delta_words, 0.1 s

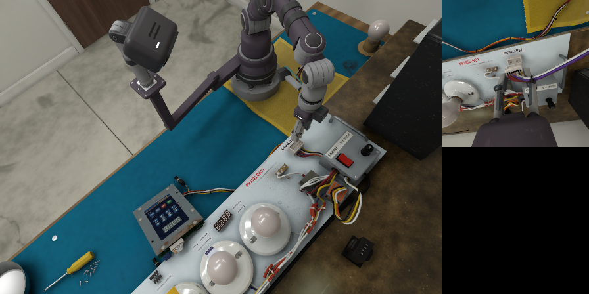R 125 538 305, 1 100 0, 69 -1 73, 31. Camera 1575, -10 89 45, 99 12 0

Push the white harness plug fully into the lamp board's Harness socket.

R right 2 down 19 near 2 cw 2 close 11
